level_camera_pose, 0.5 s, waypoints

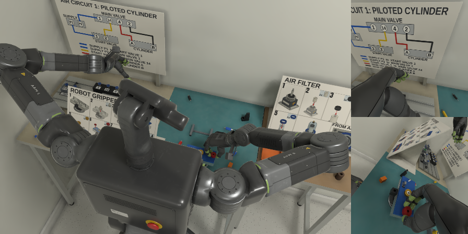R 164 1074 680, 0 100 0, -86 0 51, 17, tips 14 30 125, 25 61 125, 6 62 125, -10 42 57, -21 40 52. L -211 888 996, 57 81 13, 22 0 -98, 96, tips 15 12 123, 21 -106 124, 4 -106 125, -13 -107 122, -28 -104 102. Base. Camera 1159, 0 77 64, 100 0 0
R541769420500600500414500551017t500500500i500500500m500500500r500500500l500500500 L447722499557581513522500402096t500500500i500500500m500500500r500500500l500500500 B500500500

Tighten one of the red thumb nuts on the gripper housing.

R541769420500600500459500591003t503514496i499494498m500496499r499501499l500501499 L447722499558581513522500402096 B501500500
